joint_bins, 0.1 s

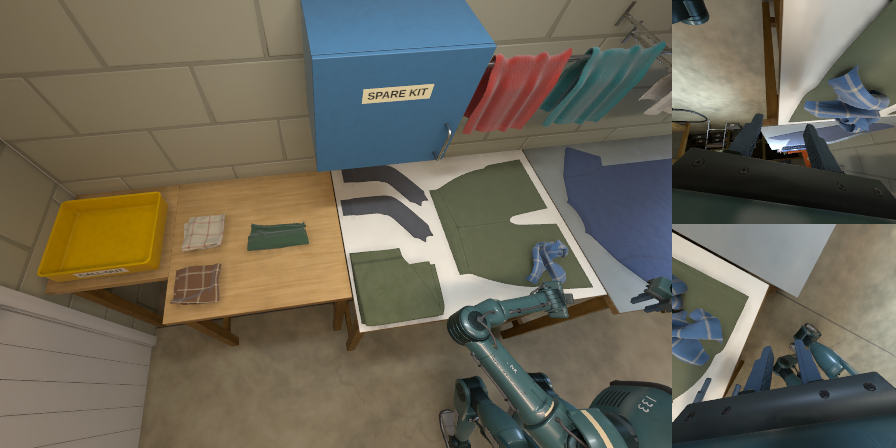R joints 131 59 -121 124 -70 84 -76, 365 -241 154, 1 0 -100, -71 -70 -1, 30. L joints 91 34 -102 115 80 -33 167, 417 -46 76, 16 -70 -70, 97 -3 26, 57. Torso joints 324. Base. Camera 193 757 1080, 49 -5 -87, -7 -100 2

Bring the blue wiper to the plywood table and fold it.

128 128 128 128 128 128 128 70 101 127 155 130 108 110 136 132 128 128 128 128
